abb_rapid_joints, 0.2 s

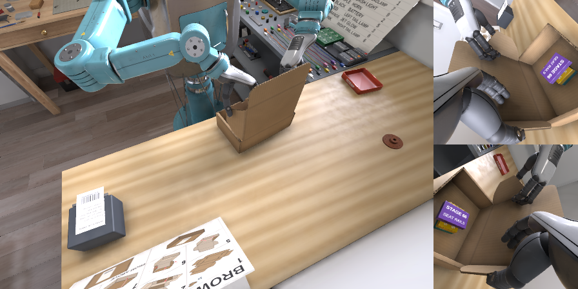R joints 88 42 -74 111 68 -61 -11, 549 -101 932, 35 -12 -93, 30 95 -1, 56, tips 13 10 124, 22 82 125, 4 81 125. L joints 69 33 -49 110 59 -78 -20, 550 95 932, 35 11 -93, -29 96 0, 56, tips 13 -10 124, 21 -82 126, 4 -81 125. Torso joints 225. Base. Camera 867 -354 1369, -48 25 -84, 51 86 -4
T_ROB_R: MoveAbsJ [88.4,42.4,-74.2,111.0,67.9,-60.9,-10.5], vmax, fine, tool0;
T_ROB_R: g_MoveTo 56.0;
T_ROB_R: Set_thumb [13.3,10.4,124.2];
T_ROB_R: Set_index [21.6,82.3,125.3];
T_ROB_R: Set_middle [4.3,80.6,125.1];
T_ROB_L: MoveAbsJ [69.0,32.8,-48.6,110.2,59.4,-77.7,-19.9], vmax, fine, tool0;
T_ROB_L: g_MoveTo 56.2;
T_ROB_L: Set_thumb [13.4,-10.3,124.2];
T_ROB_L: Set_index [20.9,-82.3,125.7];
T_ROB_L: Set_middle [4.3,-80.8,125.3];
Set_torso [225.2];
Set_base [0.0,0.0,0.0];

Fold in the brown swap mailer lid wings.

T_ROB_R: MoveAbsJ [88.7,38.7,-74.9,112.7,60.4,-64.9,1.9], vmax, fine, tool0;
T_ROB_R: g_MoveTo 55.3;
T_ROB_R: Set_thumb [16.8,12.8,124.2];
T_ROB_R: Set_index [21.6,82.5,125.3];
T_ROB_R: Set_middle [3.4,83.5,125.0];
T_ROB_L: MoveAbsJ [69.7,29.3,-50.7,111.9,52.2,-80.8,-9.9], vmax, fine, tool0;
T_ROB_L: g_MoveTo 55.8;
T_ROB_L: Set_thumb [17.4,-12.3,124.3];
T_ROB_L: Set_index [20.9,-82.2,125.7];
T_ROB_L: Set_middle [3.8,-82.5,125.6];
Set_base [0.2,0.2,0.0];
